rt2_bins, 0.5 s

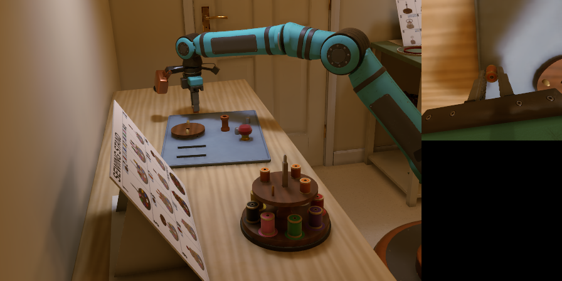R 495 -831 49, 0 1 -100, 26 97 1, 22. Camera 1229 633 601, -44 -81 -39, -87 50 -6

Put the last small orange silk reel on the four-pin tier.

0 152 213 155 128 128 128 218
